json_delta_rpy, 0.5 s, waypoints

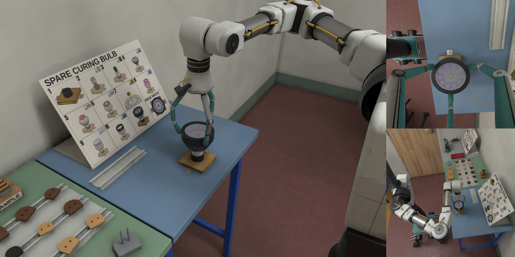R 495 -98 117, 0 0 -100, 84 -54 0, 94, tips 0 -53 200, 46 28 200, -46 27 200. Base. Camera 100 528 644, 45 -69 -57, -83 -55 0

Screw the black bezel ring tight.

{"arm": {"position": {"x": 0.1, "y": 0.6, "z": -0.3}, "rotation": {"roll": 0.0, "pitch": 0.2, "yaw": -48.9}, "grip": 0.55, "thumb": {"thumb_x": 0.0, "thumb_y": -1.6, "thumb_z": 0.0}, "index": {"index_x": 1.4, "index_y": 1.1, "index_z": -0.2}, "middle": {"middle_x": -1.7, "middle_y": 0.4, "middle_z": -0.1}}, "base": {"forward": 0.1, "left": 0.0, "turn_left": 0.0}}
